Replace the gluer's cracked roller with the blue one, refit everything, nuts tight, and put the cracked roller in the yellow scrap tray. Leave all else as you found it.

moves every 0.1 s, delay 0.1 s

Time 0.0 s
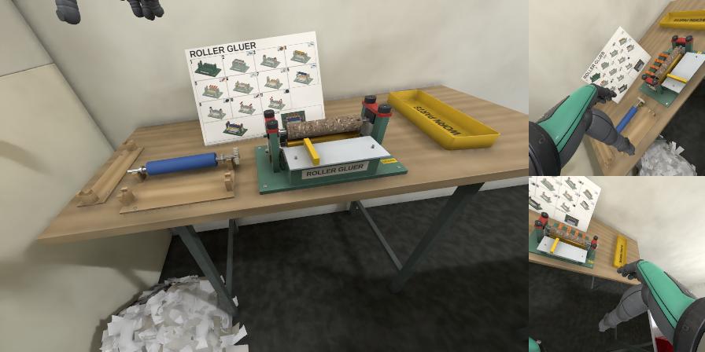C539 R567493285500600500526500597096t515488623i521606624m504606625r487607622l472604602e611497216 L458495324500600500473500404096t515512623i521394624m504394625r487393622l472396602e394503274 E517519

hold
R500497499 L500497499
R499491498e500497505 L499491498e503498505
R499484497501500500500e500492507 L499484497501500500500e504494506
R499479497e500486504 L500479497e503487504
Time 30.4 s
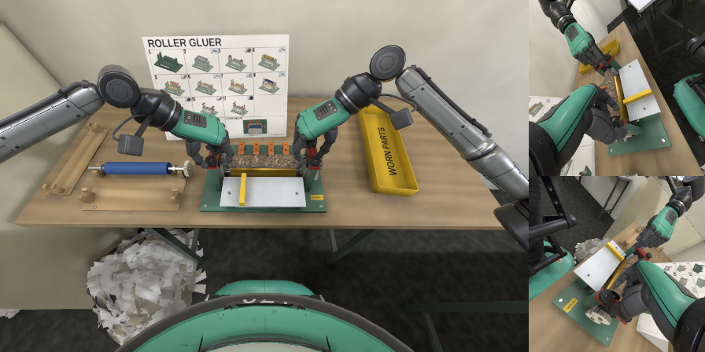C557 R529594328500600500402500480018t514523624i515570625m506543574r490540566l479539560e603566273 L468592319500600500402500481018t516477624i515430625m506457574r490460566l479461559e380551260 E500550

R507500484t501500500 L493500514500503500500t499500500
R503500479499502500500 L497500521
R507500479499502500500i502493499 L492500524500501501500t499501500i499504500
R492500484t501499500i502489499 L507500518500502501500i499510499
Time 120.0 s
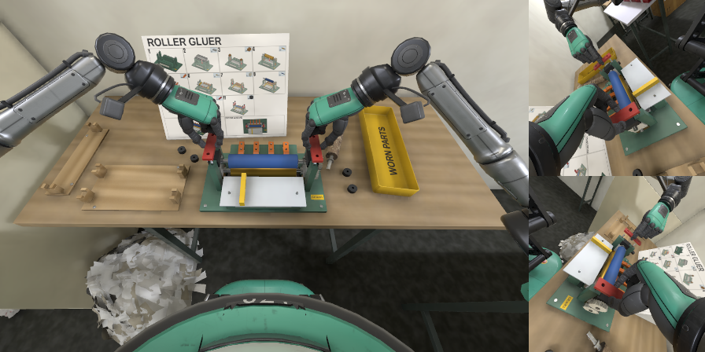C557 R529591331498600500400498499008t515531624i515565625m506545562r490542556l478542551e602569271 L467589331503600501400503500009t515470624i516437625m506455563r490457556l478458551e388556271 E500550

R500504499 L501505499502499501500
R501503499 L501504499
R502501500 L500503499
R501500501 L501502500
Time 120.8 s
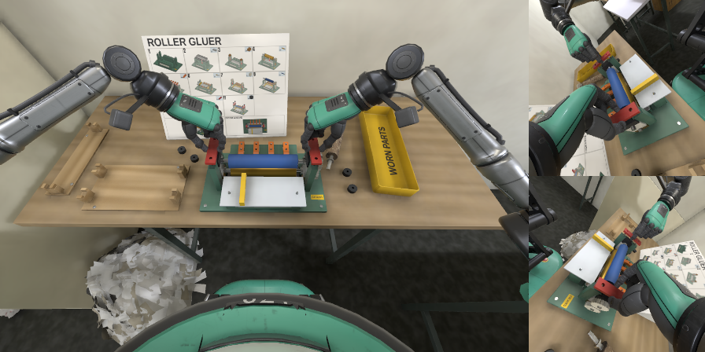C557 R529593331498600500400498499008t515532624i515565625m506545562r490542556l478542551e602569271 L467592331502600503400502499009t515470624i516437625m506455563r490457556l478458551e388556270 E500550

R500500497 L498499499
R500500499 L500499498
R500500500 L501500498
hold
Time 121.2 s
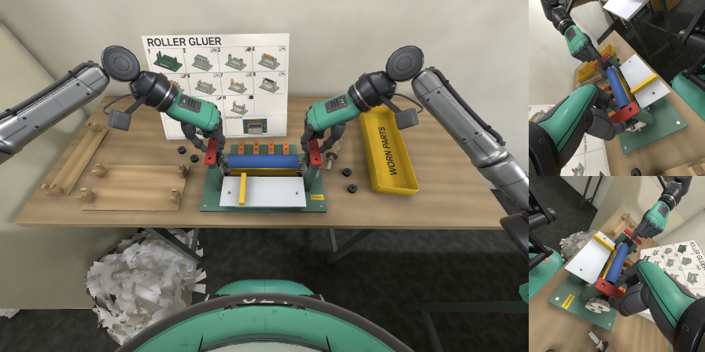C557 R530593331498600500400498499008t515532624i515565625m506545562r490542556l478542551e602570270 L467592331502600503400502499009t515470624i516437625m506455563r490457556l478458551e388556270 E500550

R500499500 L500500500
hold
hold
hold
R500502500 L501502500500500501500
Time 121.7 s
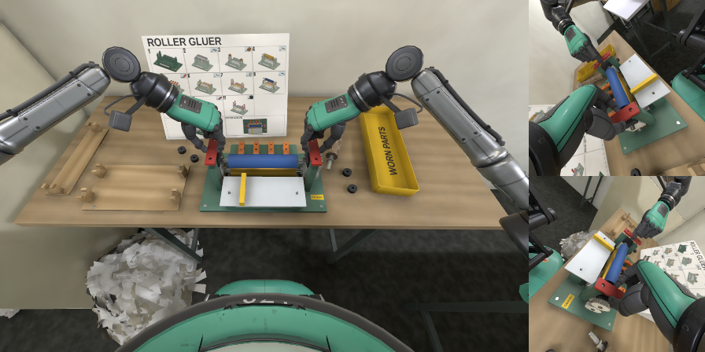C557 R530593331498600500400498499008t515532624i515565625m506545562r490542556l478542551e602570271 L467592331502600503400502499009t515470624i516437625m506455563r490457556l478458551e388556270 E500550

R501504500 L501505501
R501504501500501500500 L500504501
R500502501 L500502501
R500501500 L500501500
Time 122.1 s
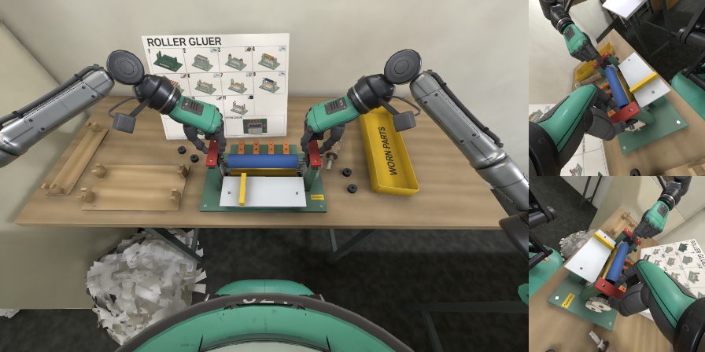C557 R530595331498600500400498500008t515532624i515565625m506545562r490542556l478542551e602570270 L467594331501600503400501499009t516470624i516437625m506455563r490457556l478458551e389557270 E500550

R501500499 L501501499
R501500498 L500500498
R500500497 L499500497
R499500499 L499500499
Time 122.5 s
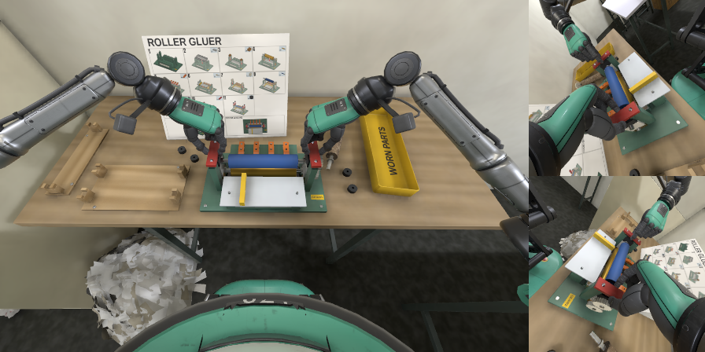C557 R530595331498600500400498500008t515532624i515565625m506545562r490542556l478542551e603570270 L467594331501600503400501499009t515470624i516437625m506455563r490457556l478458551e389557270 E500550

R498500501 L499500501
R499500501
R501499501 L501499501
R502499500
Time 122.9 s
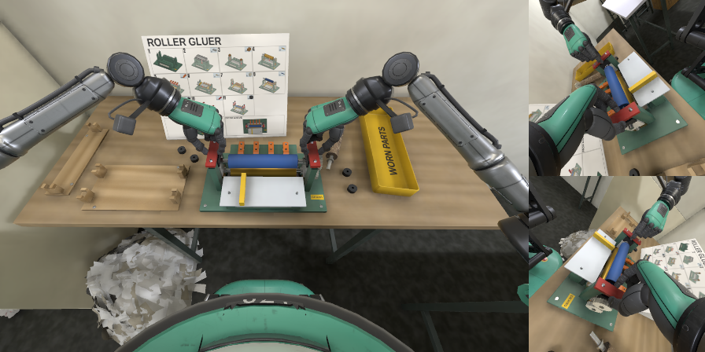C557 R530595331498600500400498500008t515532624i515565625m506545562r490542556l478542551e602570270 L467595331501600503400501499009t515470624i516437625m506455563r490457556l478458551e389557270 E500550

R501500499 L501500499
R500503499 L500503499
R500504499 L499505499
R500503500
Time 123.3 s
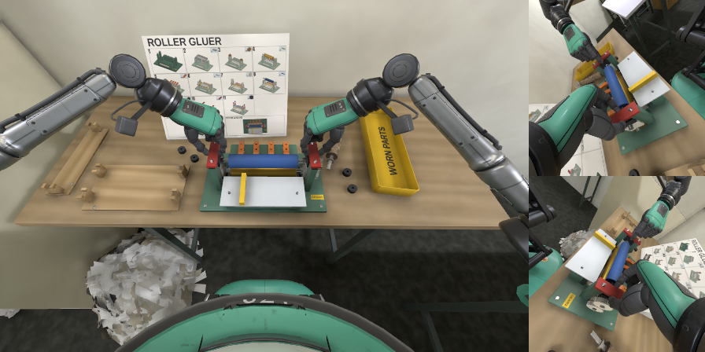C557 R530596331498600500400498500008t515532624i515565625m506545562r490542556l478542551e602571270 L467596331501600503400501499009t516470624i516437625m506455563r490457556l478458551e389558270 E500550

hold
hold
L500500500
hold
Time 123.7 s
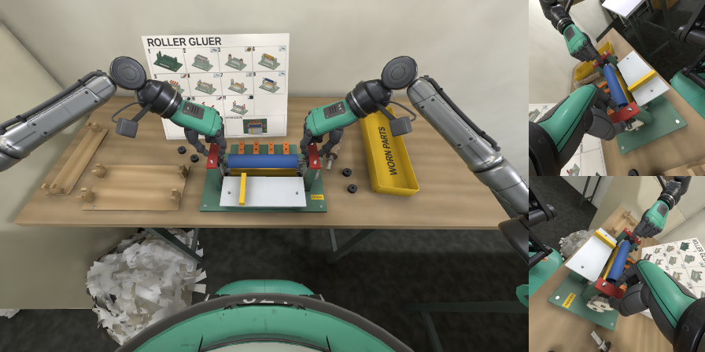C557 R530597331498600500400498500008t515532624i515565625m506545562r490542556l478542551e602571270 L467596331501600503400501499009t515470624i516437625m506455563r490457556l478458551e388558270 E500550

hold
R500499499t501508498i501492498 Lt501491498i501509498
Rt500501500i500499500 L500499500t501500500i500501500
R500498500t500499500i500501500 Lt500501500i500499500
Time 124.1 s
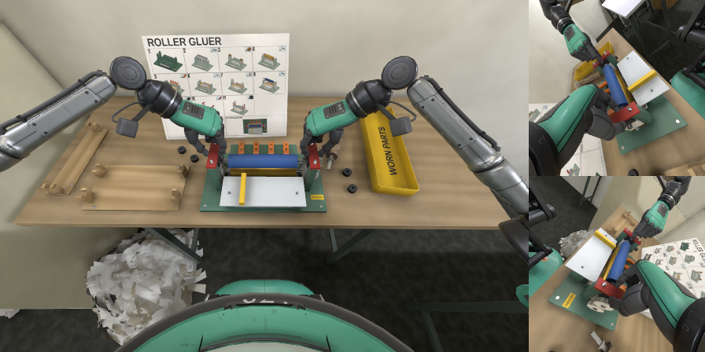C557 R530597331498600500400498500009t515531624i515566625m506545562r490542556l478542551e602571269 L467596331501600503400501499010t515471625i515436626m506455563r490457556l478458551e389558270 E500550

Rt500499500i500502500 L500499500t500501500i500499500
Rt500498500i500502500 L500498499t500502500i500498500
R500496499t500498500i500502500 L500495500t500502500i500497500
R503481498t500490500i500508500m500499504r500500503l500499501 L498480504t500508500i500492500m500501504r500502504l501501503e500491505
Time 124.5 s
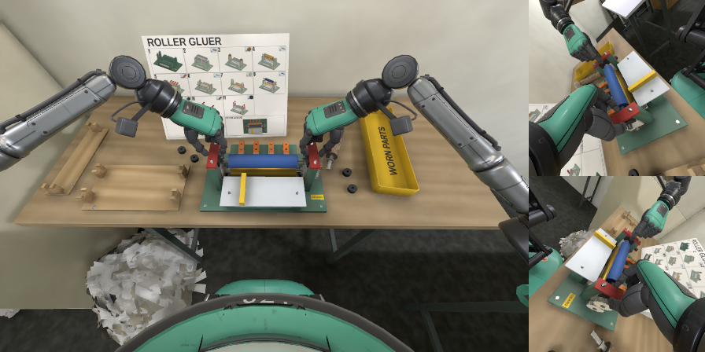C557 R530596331498600500400498500013t514529624i515568625m506545562r490542556l478542551e602570270 L467595331501600503400501499014t515473625i515433626m506455563r490457556l478458551e389557270 E500550

R509470498i500506500m500499506r500499504l501497503 L495468509499501500500t500509500i500491500m500501506r500501504l500501503e502487510
R522484495m500500506r500497505l501498505 L488480523t500507500m500500506r500502507l501502506
R534508492500500501500t501496500i500501500m500500506r500499505 L481502535499500499500m500500506l500501504
R540524491i500501500m500500506r500500504l500500502 L477517540m500500506r500500504l500500503
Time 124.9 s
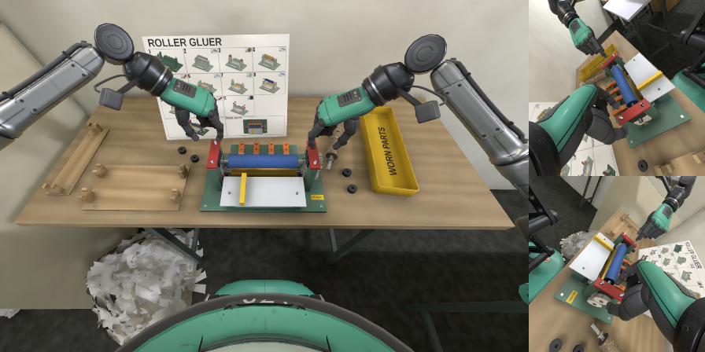C557 R538591329498600501400498500025t515519624i515574625m506544569r490540562l479539556e608567266 L462588340502600502400502500026t515481625i515425626m506456570r490459562l478460556e391555275 E500550

R539530492r500501503l500500502 L475525538r500500502l500500502
R538532491r500500502 L472532527500500500500r500500502
R536532491500499500500m500500501r500500502l500500502 L468536515
R532534492 L469540504500500500500r500500502l501500501
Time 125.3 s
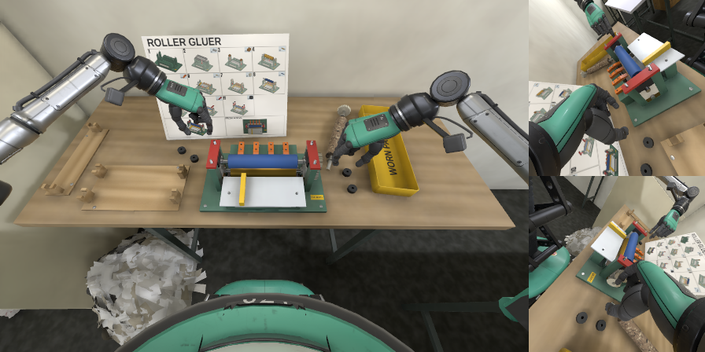C557 R553602326497600501400497500026t515518624i515575625m506544574r490541565l478539558e613566256 L452599352503600500400503500027t515482625i515425626m506456574r490459565l478460558e395557278 E500550

R527537494l501500502 L473541498
R518539496499500500500 L482543496500500500500
R510537498 L491539498l500501501e504509498
R504523499 L497524499e503504501
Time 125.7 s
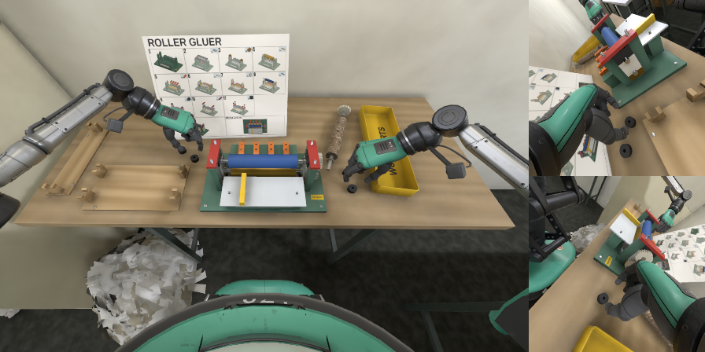C557 R563620323496600500400496499026t515518624i515575625m506544574r490541566l479539560e615567249 L442619352504600500400504500027t515482625i515425626m506456574r490459566l479460559e396563275 E500550

R501508500 L499508500500500500500
hold
L501499499
hold
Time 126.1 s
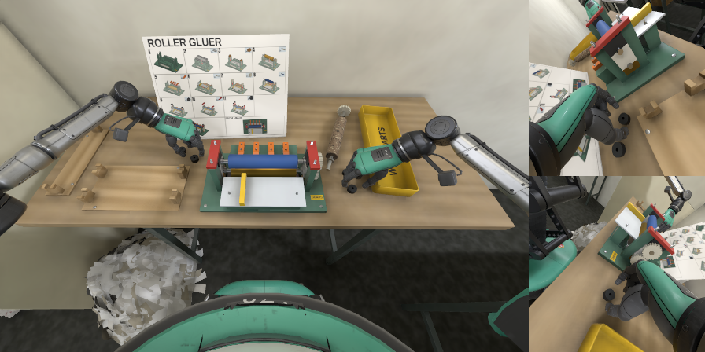C557 R563622323496600500400496499026t515518624i515575625m506544574r490541566l479539560e615568249 L442621352504600500400504500027t515482625i515425626m506456574r490459566l478461560e396563275 E500550

hold
hold
R500499500
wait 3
R500504500t500501500i500499500 L500504500t500498500i500502500
R500508500t500505500i501495500l500500499 L499509500t500494499i500507499m500500499r500500499l501500499
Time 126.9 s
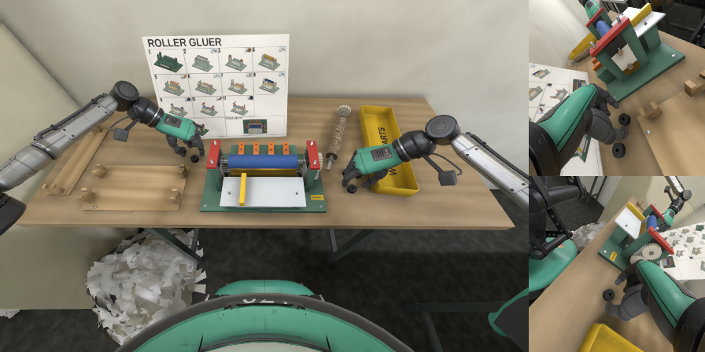C557 R563622324497600500400497499026t515518624i515575625m506544574r490541566l479539560e615568249 L442621351504600500400504500027t515482625i515425626m506456574r490459566l478461560e396563275 E500550

R500510499t500502500i500498500l499500500 L499511500t500497500i500503500m500500501r500501500l501500500
R500510499t500503500i500498500l500500499 L500510500t500496499i500504499m499500500
R500506500t500509499i500492499m500500498r500500498l500500499 L500506500t501491498i501509498m500500498r500500498l500500499
R500502500t500502500i500498500m499500500r500499500l501500500 Lt499500500i499500500m500500501r500499500l500500501
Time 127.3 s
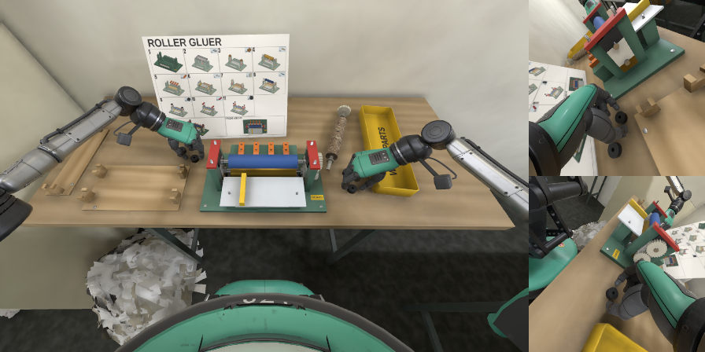C557 R563627323497600500400497499021t515522624i515572625m506544574r490541566l478539559e614570249 L442626351504600500400504500019t515477624i516430625m506456574r490460566l479461559e398565276 E500550

Rt500508499i501492499m500500499r500500499l500500499 Lt499502501i499497501m500500501l500500501
Rt500496501i500503501m500500502r500500501l500500501 Lr500500501l500500501
Rt499500500i499500500m500500501l500500501 Lt500499500i500502500
Rt499500500i499500500 Lt500495500i500506500
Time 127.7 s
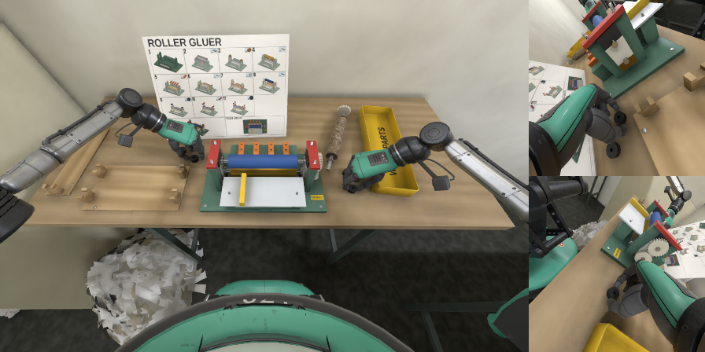C557 R563627323497600500400497499013t515527624i516567625m506543573r490540565l478539559e614570249 L442626352504600500400504500019t515477624i515429626m506456574r490459566l479461560e398565276 E500550

Rt500507499i500494499m500500499r500500499l501500499 Lt500494500
Rt500502500i500499500m500500501r500500501l501500500 Li500505500
Rt500504500i500497500m500500501 Lt500496500i500506500
Rt500502500m500501500r499500500 Lt500498499i500504499
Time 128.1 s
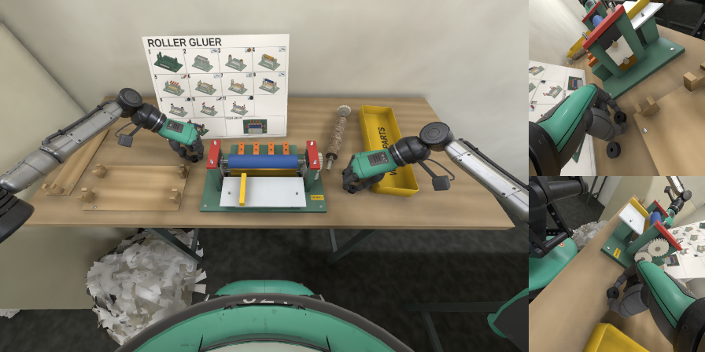C557 R563627323497600500400497499012t515528624i515567625m506543574r490540565l479539559e614570249 L442626352504600500400504500012t515472625i515434626m506456574r490460566l479461560e398565276 E500550

Rt501506498i501493498m500500497r500500497l500500498 Lt501494498i501507498m500500498r500500498l500500498
Rt501506498i501492498 Lt501491497i502508497m500500497r500500497l501500497
R500498500t501508498i501492498m500500497r500500497l501500497 L500498500i501507498m500500497r500500497
R500492500500498500500m500500497r500500497l501501497 L500490500500499500500t500491498i501508498m500500497r500500497l501499497
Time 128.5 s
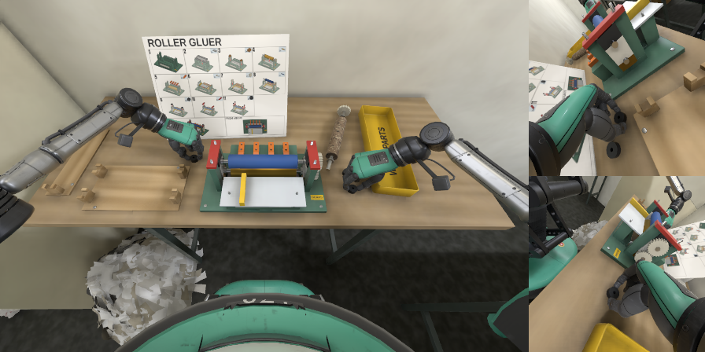C557 R563627323497600500400497499010t515529624i515565625m506543572r490540564l479539558e614570249 L442626352504600500400504500011t515472624i516436625m506456573r490460564l479461558e398565276 E500550

R499485499500495500500m500500497r500500497 L500481500500497500500m500500497r500500497
R496479497500490500500m500500497r500500497l500500498 L501474499500493500500m500500497r500500497l501500498
R491474495500486500500m500500497r500500497l500500498 L503471497500491500500m500500497r500500497l500500498
R482471490500485500500 L505470494500490500500
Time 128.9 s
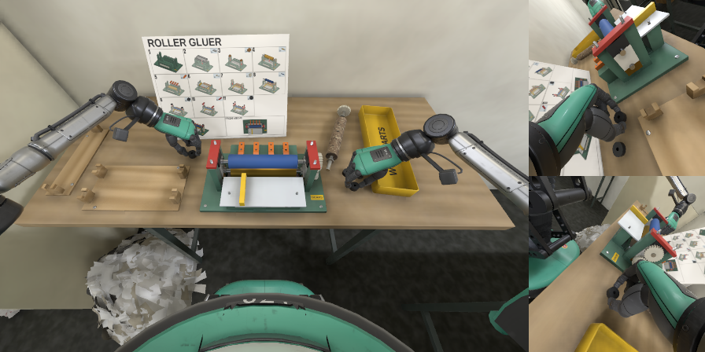C557 R562620323497600500401497489010t515529624i515565625m506544568r490540560l479540555e614568252 L442617351503600500400503493010t515471624i515436625m506456569r490460561l479461555e393562273 E500550

R474471486500484500500m500500497r500501497l500501498 L508469490500490500500m500500497r500499497l500500498
R470471486500484500500 L514465483500489500500
R470470488499485500500e492500519 L521461477500489499500m500500497r500499498l500499498e481483484
R469470494499487500500m500501498r500501499l500501499 L526463471500490499500
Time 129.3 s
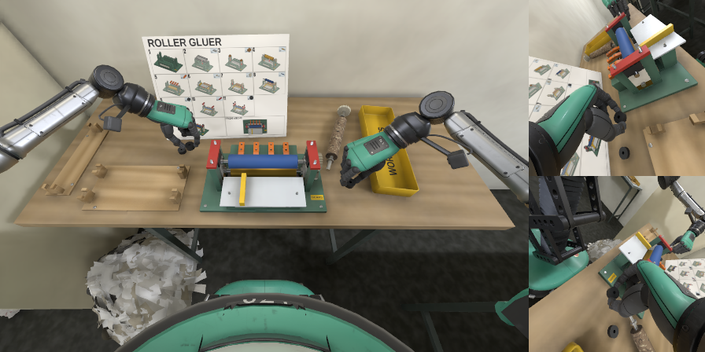C557 R551607317497600499406497466010t515529624i515565625m507544565r490541557l479541552e612568258 L447603346503600501403503477010t515471624i515436625m506456565r490459558l479460553e386556266 E500550

R468469501500491500500 L529467467499491500500
R467469508500494501500 L531470466499491500500m500499498r499499499l500499499
R469471513499496501500r499501499 L530472467500490499500
R471478515499497500500 L527486470500489499500
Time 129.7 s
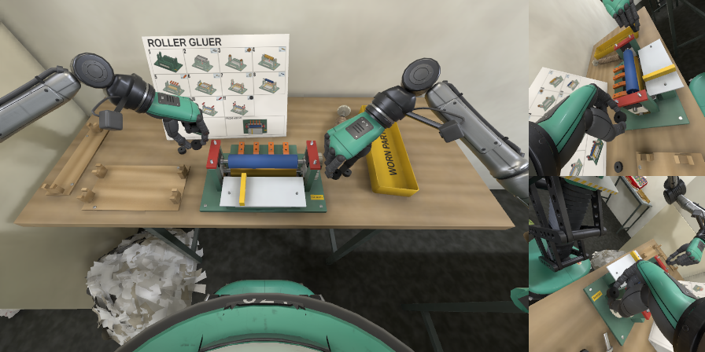C557 R538594319497600499411497454011t515529624i515565625m507545563r490542557l478541551e603569270 L460589332503600502407503464011t515471624i515436625m506455563r490458556l478459551e381551261 E500550

R474486515500498500500 L522499475499489499500
R484494509 L513503485499493499500
R495498503
L501500499
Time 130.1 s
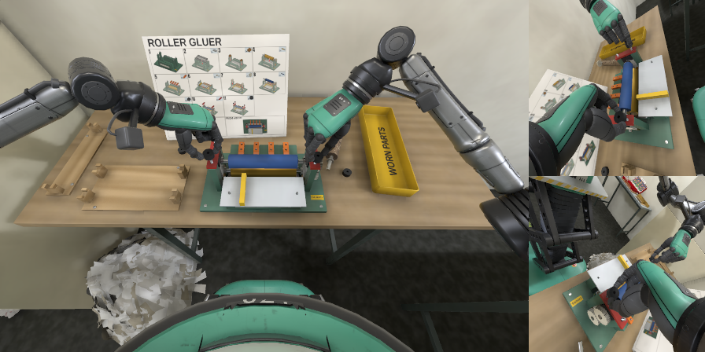C557 R529589323497600498412497452011t515529624i515565625m507545563r490542556l478542551e597569277 L467588323503600502412504452011t515471624i515436625m506455562r490458556l478459551e380550259 E500550

hold
L500500500
hold
L499500501
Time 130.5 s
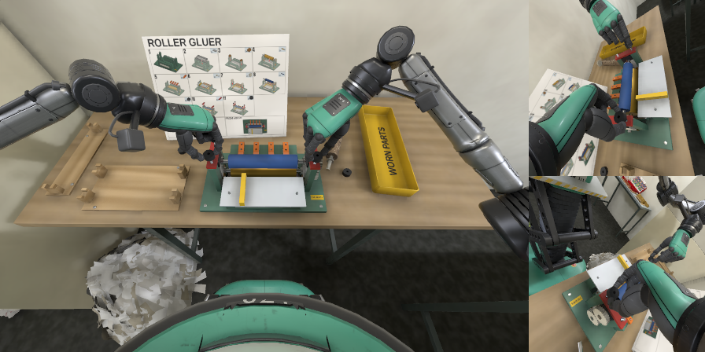C557 R529589323497600498412496452011t515529624i515565625m507545563r490542556l478542551e597569277 L467588323503600502412504452011t515471624i515436625m506455562r490458556l478459551e380550259 E500550

L499501501
hold
hold
hold
R501503501500499500500 L500503499499500500500
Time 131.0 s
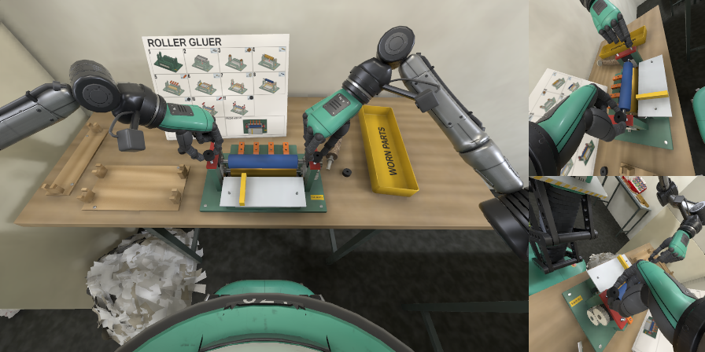C557 R529589323497600498412496452011t515529624i515565625m507545563r490542556l478542551e597569277 L467588324503600502412504452011t515471624i515436625m506455562r490458556l478459551e380550259 E500550

R501506501 L501507499
R501507501 L501507499499500499500
R500505500 L500505500
R500504500 L499504500
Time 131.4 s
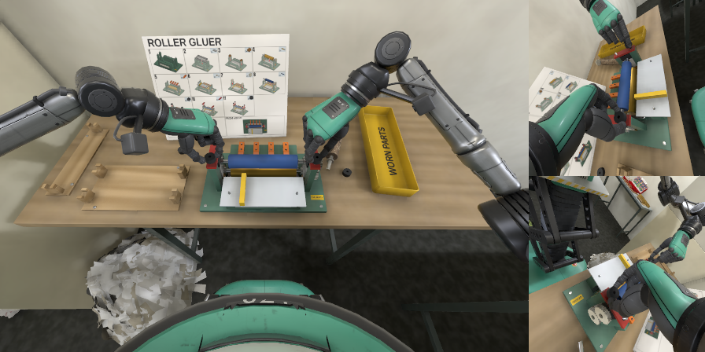C557 R529592324497600498413496451011t515529624i515565625m507545563r490542556l478542551e597569276 L467591323504600500412504452011t515471624i515436625m506455562r490458556l478459551e380551259 E500550

R500504500 L500503499
R500503500 L500503500
R500503500500503500500 L500503500500503501500
R500502500500519500500 L500502499501518501500
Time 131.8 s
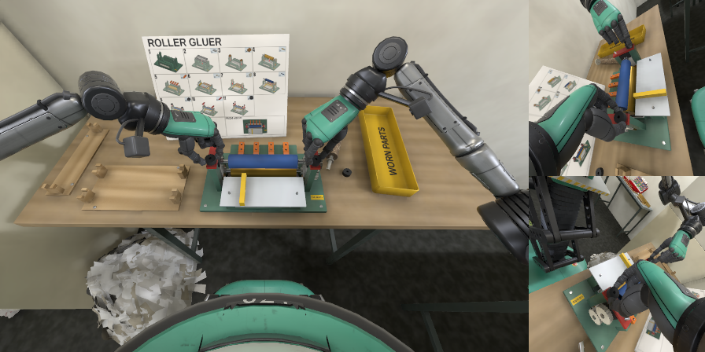C557 R529593324497600498413496451010t515530624i515565625m507545563r490542556l478542551e597570276 L467592323504600500412504453011t515471624i515436625m506455562r490458556l478459551e380552259 E500550

R501501500499535500500 L500501499501534500500
R501500500498543500500 L501501499501543500500
R501500501498546499500 L501500499501546500500
R501500501498546499500 L501500499502546500500
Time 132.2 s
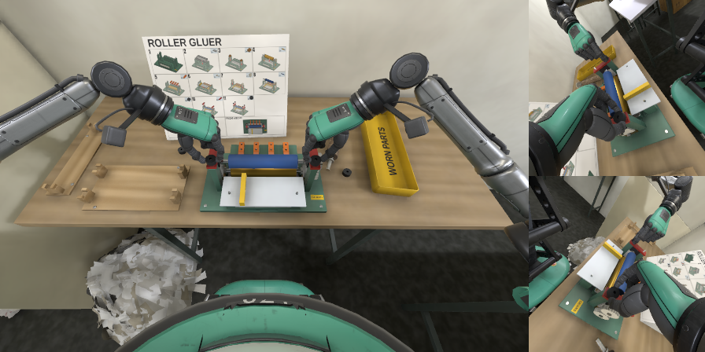C557 R529593324497600498400497500010t514530624i515565625m507545563r490542556l478542551e604571268 L467593323504600500400504501010t515471624i515436625m506455562r490458556l478459551e384555265 E500550

R501500500499542500500 L501500499501542500500e523504529
R501500500500526501500 L501500499501527500500
hold
hold
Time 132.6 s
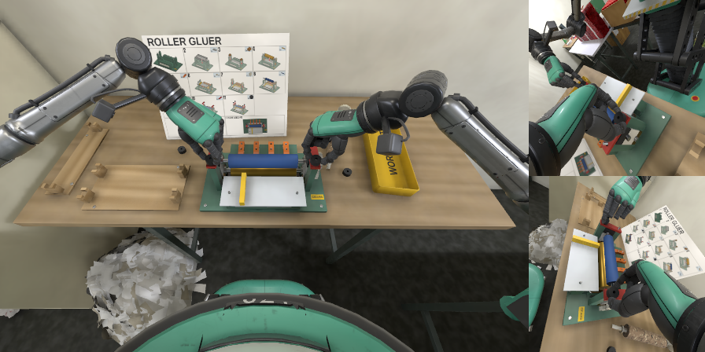C557 R530593324496600498412497547010t515530624i516565625m507545563r490542556l478542551e610569258 L467592323505600501412504548011t515472624i515437625m506455562r490458556l478459551e392557275 E500550

R500500500500500500500
hold
hold
L501494499
L501487499
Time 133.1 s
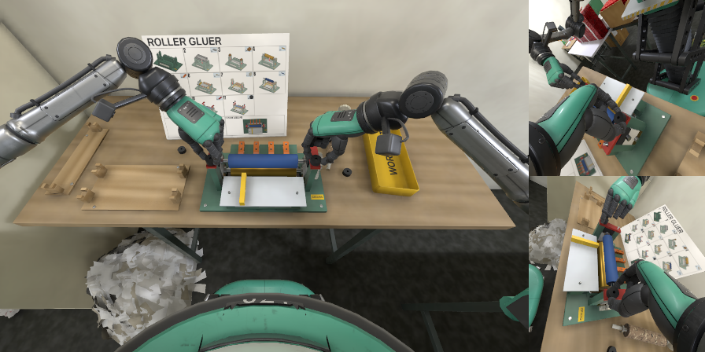C557 R530593324496600498412497547010t515530624i516565625m507545563r490542556l478542551e611569258 L467592323504600500412504548011t515472624i515437625m506455562r490458556l478459551e393557275 E500550

L501483500
L500483501t500493499m500500501r500499500
L495486505499497501500t500497500i500502500
L490489512499494501500t500505502i499496502m500501512r501502510l501502509
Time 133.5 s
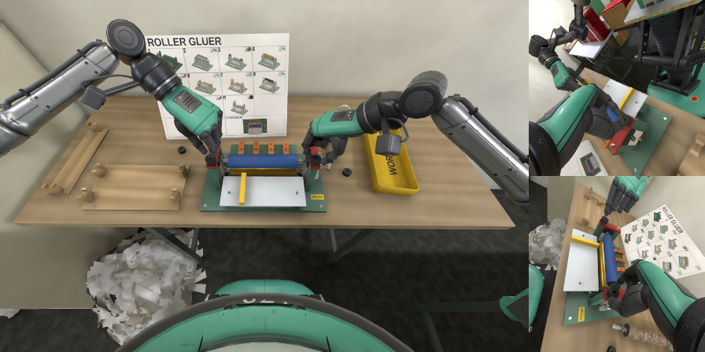C557 R530593324496600498412497547010t515530624i515565625m507545563r490542556l478542551e610570259 L466585324504600500412503547000t515463623i516444624m506455563r490457556l478459551e392555277 E500550

L484500519500493501500t500501502i500499502
L479510524500493501500t500499501i500501501
L479513524500494500500t500496500i500504500
L488508515500496500500t500495500i500505500
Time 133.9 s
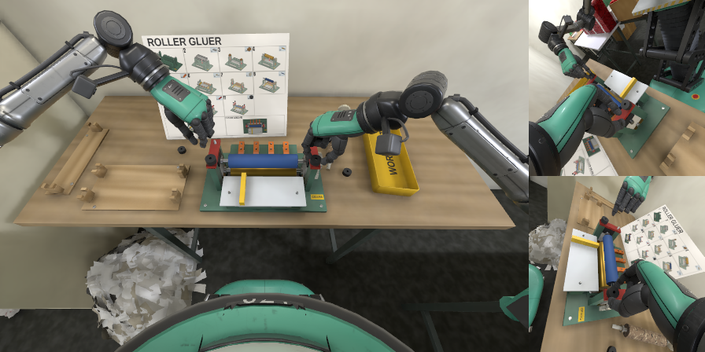C557 R530593324496600498412497547010t515530624i516565625m507545563r490542556l478542551e610569258 L459587333503600500407503538000t515464624i516444625m506456574r491460566l479461560e392554277 E500550

Lt500496500i501505500
Lt500496500i501505500
L501499499t500502500i500499500
L508494490500505501500t500508500i499490500
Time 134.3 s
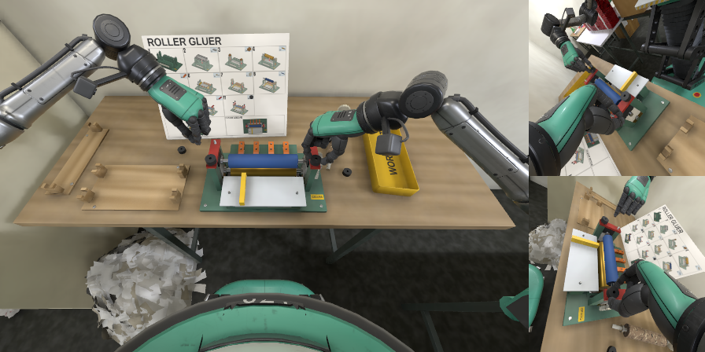C557 R530593324496600498412497547010t515530624i515565625m507545563r490542556l478542551e610569258 L458588334503600500407503537000t515461625i517447626m506456574r491460566l479461560e393554277 E500550

L518490480500510502500t500514500i498484500
L522496475500512502500t500515500i499483500
L521507476500511502500
R500500500 L513515485500507501500
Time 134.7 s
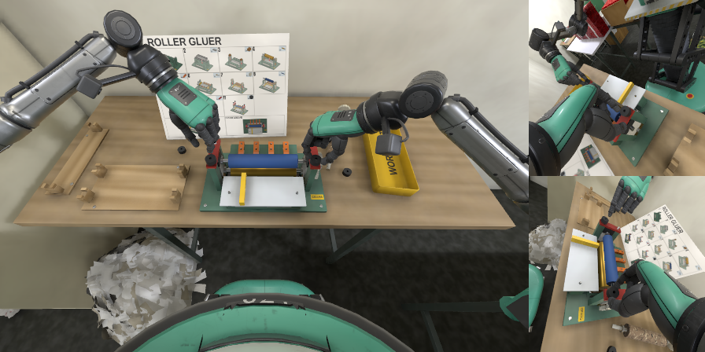C557 R530593324496600498412497547010t515530624i515565625m507545563r490542556l478542551e610570259 L466587325500600500414500550018t515476624i516430626m506456574r491460566l479461560e394555278 E500550

L504517495
L500511499
L500504500
hold
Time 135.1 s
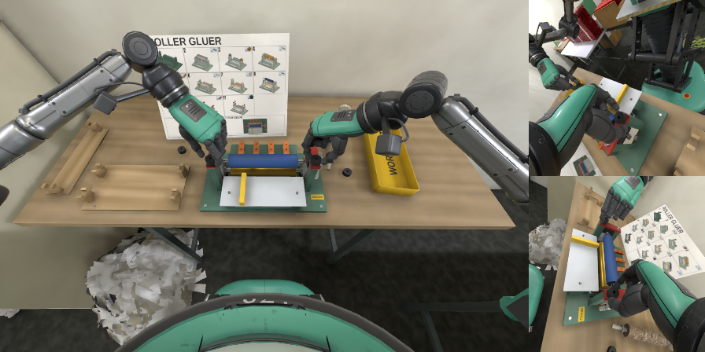C557 R530593324496600498412498547010t515530624i515565625m507545563r490542556l478542551e610569258 L467592323500600500415500552021t515478624i516428626m506456574r491460566l479461560e395557277 E500550

hold
L500500500
hold
R500499500500500499500t501504499i500496499 L498500506t500497499i500504499
R499498499501500497500t500501500i500499500 L493500518500499500500t500492499i500508499m500500498r499500498l500500498
R500498493502500497500t500499500i500501500 L492500518500498500500t500497500i500503500m500501500r499500500l500500499
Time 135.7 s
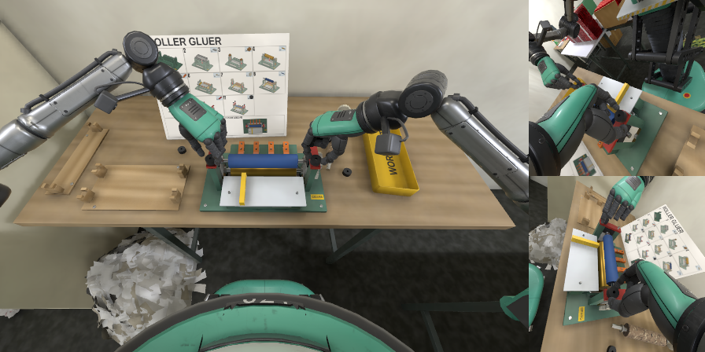C557 R529593324498600499412499547011t515530624i515566625m507545563r490542556l478542551e610569259 L466592326501600500415501552018t515475624i515428626m506456574r490460566l479461560e396557279 E500550

R505499482501499498500t500498500i500501500 L493500501500497501500t500493499i501511498m500500499r500500499l500500499
R507501482500498499500t500497500i500500499 L492500485500497501500t500504500i501504499m500500501r500500501l500500501
R505500498500497500500i501496499 L485499480500498501500i501504499
R506500513500497500500i501492499 L490500481500498500500t500505501i502508499
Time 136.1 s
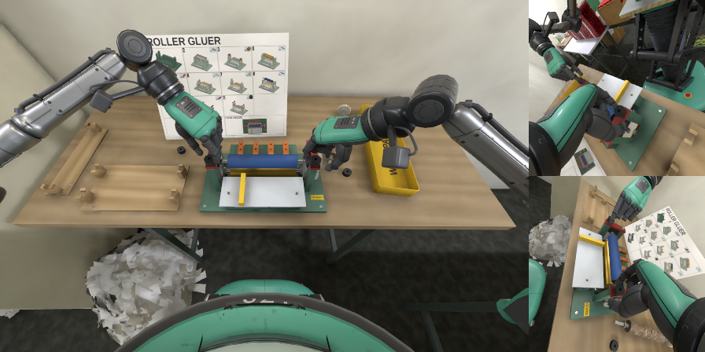C557 R531593319499600500410499545017t514527624i515574626m507545563r490542556l478542551e613567256 L463592324500600500413500549020t515474624i514423626m507456574r490460566l479461559e392557275 E500550

R513500520500498500500i501492499 L513500482500497500500i502511499e494499494
R508502520500498500500i500490498 L527501489i501506500e504501504
R487501519500498500500i501488498 L520499505500498500500i499500500
R474500511500498500500i501492498 L511499515500497500500i499498500
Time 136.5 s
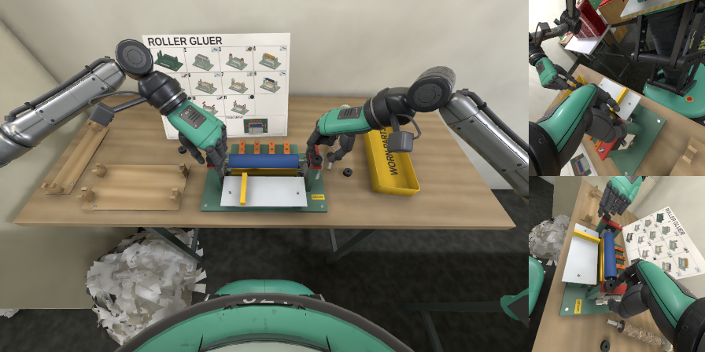C557 R531593327499600500409499541013t514527624i515566624m507545563r490542556l478542551e609569261 L469592320500600500411500545018t519478625i516433625m507456574r490460566l478461560e392557275 E500550

R481499495500497499500t500498500i500500501m500499504r500500503l500499502 L511500518t496498500
R491499483t501498500i500504501m500499506 L505500518500498499500t493495499i500498500
R490500479500498501500i499504501r500500503 L485500518500498500500t493492499i500499500
R495500479500497501500t510505500m500500502l500500502 L473499510501498500500t497495499
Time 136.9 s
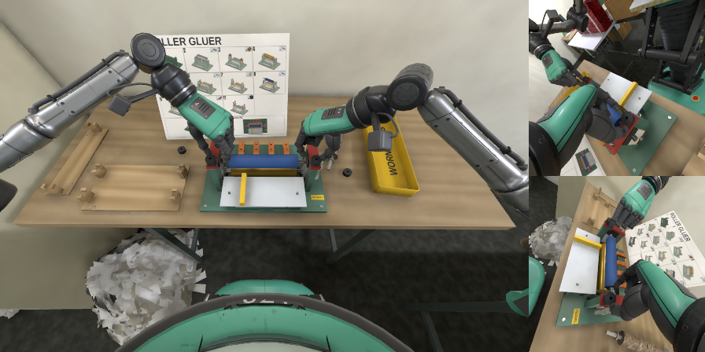C557 R526593324500600500408500539022t507519624i516567625m507543568r490542559l478541553e607570263 L470592326500600499409500542019t515478625i515431625m507456574r490460566l478461560e396557278 E500550

R514500479t511509500m500500501r500500502 L481499493501497500500t501499500
R526499488500498500500t507509499i500501500 L490500482500497500500t502501500
R517499505500497500500t500501500m500500502r500500502l501500502 L488500479
R508500518499497500500t498499500m500500502r500500502 L494500481500498500500i502509499
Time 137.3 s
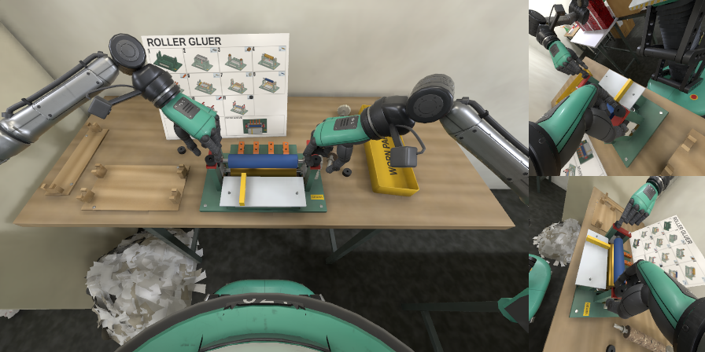C557 R531593319499600500406499534016t518526624i516572625m507543569r490542561l478541555e612568257 L462592323500600500408500539022t515476624i514422626m507456574r490460566l478461560e389556273 E500550

R510500523m500500503 L515501484500498500500i502511499
R505500522500499500500i498493499r500499501l500500501 L528501492499498500500
R485501519500498500500t499499500i499491499r500499501 L520500506499498500500i500501500
R474500508500498500500l500499501 L509499517500497500500i499498500
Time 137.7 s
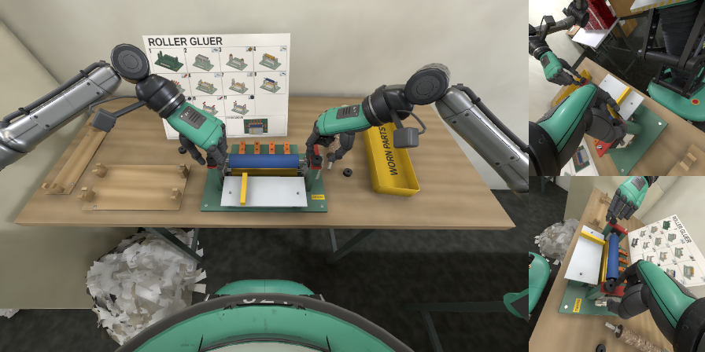C557 R533593327499600500405499532017t516525624i515570625m507543572r490542563l478540557e610568260 L469592319500600500407500536017t516477624i516432625m507456574r490460566l478461560e390557272 E500550

R482499492501498499500i500499500m500500501r500500502 L509499519e512499514
R493499482501498500500i500501500m500500502r500500502l500500501 L503500518500498500500t493495499
R491500479500497501500l501500501 L483500516500498500500
R497500479t507506500r500499501 L472499508501497500500
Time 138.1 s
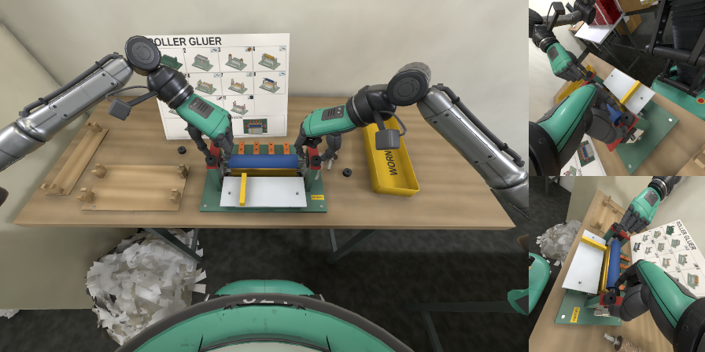C557 R526593324500600501404500528023t509518624i515569625m507543573r490541565l478540558e606570264 L470592327500600499405500532019t515477624i515430625m507456574r490460566l478461560e394557277 E500550

R516499482500497500500t508509500 L482499492t500499500
R527499492t505508500l500499501 L492499481500498500500t501500500
R517500507499498500500t500501500 L491500478499498500500
R506500517499497500500i500499500 L496500481500498500500i502510500
